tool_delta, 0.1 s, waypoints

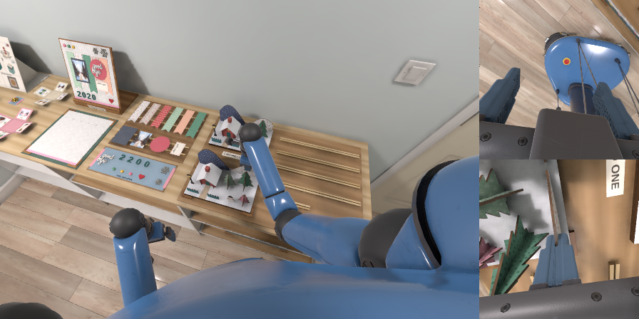R 37 744 439, 0 100 0, 29 0 96, 2. L -285 742 141, 1 100 0, 98 -1 22, 94. Base. Camera 841, 0 84 54, 100 0 0

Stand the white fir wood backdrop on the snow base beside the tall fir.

R500500500500500500516 L500500500501500500500 B499500500
